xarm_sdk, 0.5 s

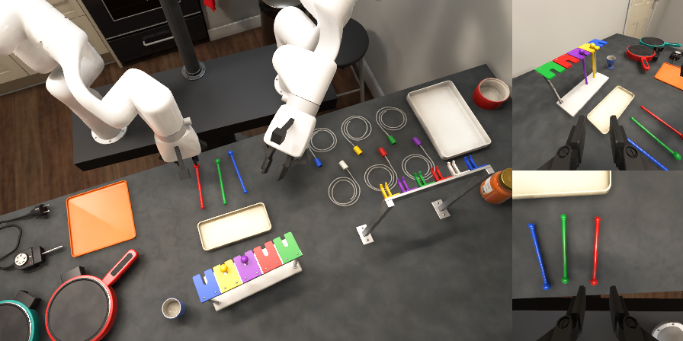R 341 -56 112, 7 0 -100, 1 -100 0, 32. L 468 166 197, 62 -60 -50, -69 -72 -1, 32. Camera 822 97 1015, -40 3 -92, 24 97 -8
right.set_servo_cartesian([341.3, -55.8, 112.3, 179.7, -3.8, 0.9])
right.set_gripper_position(303)
left.set_servo_cartesian([468.3, 165.7, 196.8, -179.4, -59.8, -44.4])
left.set_gripper_position(308)

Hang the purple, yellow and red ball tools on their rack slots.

right.set_servo_cartesian([340.6, -49.1, 94.1, 180.0, -4.2, -2.9])
left.set_servo_cartesian([465.6, 171.5, 197.9, -179.6, -59.8, -45.3])
